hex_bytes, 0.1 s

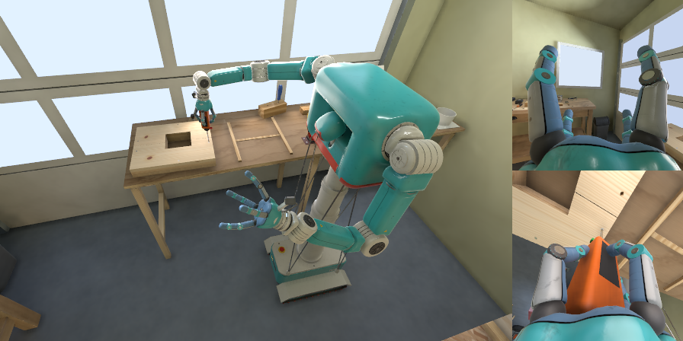R -241 709 1074, -4 100 -3, 100 3 -7, 35, tips 0 -24 121, 25 0 120, 0 24 120, -24 0 121. L -36 490 387, -86 -51 4, 42 -65 63, 126, tips 0 73 123, 73 0 123, 0 -73 123, -73 0 123. Base. Camera 910, 2 70 71, 100 -3 0

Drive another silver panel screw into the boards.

7FE800807800800800D77800800800800800800800800800800800800800800800800800800000800800800800800800800800800800800800800800800
